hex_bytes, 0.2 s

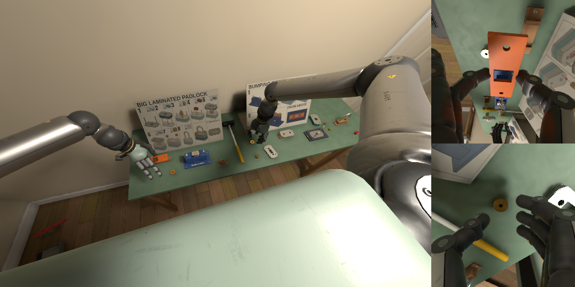R 227 686 460, 0 100 0, 89 0 -45, 34, tips 0 -27 145, 23 25 146, 0 25 146, -23 25 146. L -291 626 292, 30 95 8, -24 0 97, 31, tips 0 25 145, 23 -84 143, 0 -23 146, -23 -84 143. Base. Head -16 58. Camera 1600, 0 85 52, 100 0 0

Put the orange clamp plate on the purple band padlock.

8197F085E800800800B9B800800800800800800800800800800800800800800800800800800E06800800800800800800800800800800800800800800800800800
